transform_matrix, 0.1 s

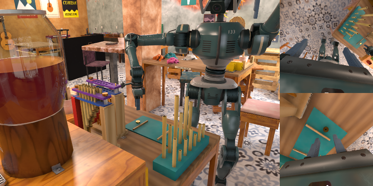R 340 -429 119, -1 -1 -100, -90 -44 1, 40. L 492 162 612, 0 0 -100, 0 -100 0, 110. Base. Camera 1423 -69 615, -90 -28 -34, -29 96 -2
right matrix: 0.439 -0.899 -0.007 0.340 -0.899 -0.439 -0.007 -0.429 0.003 0.009 -1.000 0.119; gripper: 0.040
left matrix: 1.000 0.000 0.001 0.492 0.000 -1.000 0.000 0.162 0.001 0.000 -1.000 0.612; gripper: 0.110
base: 0.000 0.000 0.000

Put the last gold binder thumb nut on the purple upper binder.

right matrix: 0.436 -0.900 -0.005 0.340 -0.900 -0.436 -0.006 -0.428 0.003 0.007 -1.000 0.083
left matrix: 1.000 0.000 0.000 0.492 0.000 -1.000 0.000 0.162 0.000 0.000 -1.000 0.612
